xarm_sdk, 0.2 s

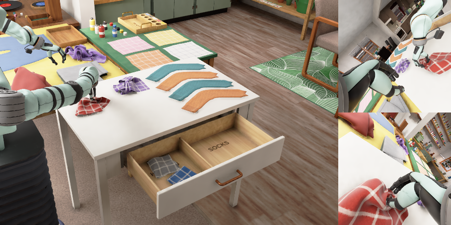R 517 233 883, -1 -1 -100, 50 87 -1, 22, tips 13 22 104, 18 57 105, 4 57 105. L 421 382 1044, 24 -9 -97, -91 33 -25, 23, tips 13 -22 105, 18 -57 105, 3 -57 105. Base. Camera -34 -1321 1853, 46 70 -55, 84 -54 2
right.set_servo_cartesian([517.5, 232.7, 883.4, -179.2, -0.2, 150.3])
right.set_gripper_position(233)
right.move_thumb(12.9, 22.2, 104.2)
right.move_index(17.9, 57.0, 105.4)
right.move_middle(3.7, 56.9, 105.1)
left.set_servo_cartesian([420.9, 382.4, 1043.8, -165.2, -0.5, -109.8])
left.set_gripper_position(238)
left.move_thumb(12.7, -21.7, 104.7)
left.move_index(17.6, -56.8, 105.0)
left.move_middle(3.3, -56.9, 105.3)
base.move(0.0, 0.0, 0.0)

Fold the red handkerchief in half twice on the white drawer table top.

right.set_servo_cartesian([516.3, 231.7, 895.9, -179.8, -0.1, 150.3])
right.set_gripper_position(231)
right.move_thumb(12.8, 22.4, 104.2)
right.move_index(18.0, 57.6, 105.4)
right.move_middle(3.7, 57.2, 105.1)
left.set_servo_cartesian([421.1, 382.9, 1044.0, -165.2, -0.5, -109.8])
left.set_gripper_position(236)
left.move_thumb(12.7, -21.8, 104.7)
left.move_middle(3.4, -57.6, 104.8)
base.move(0.0, -0.1, 0.0)
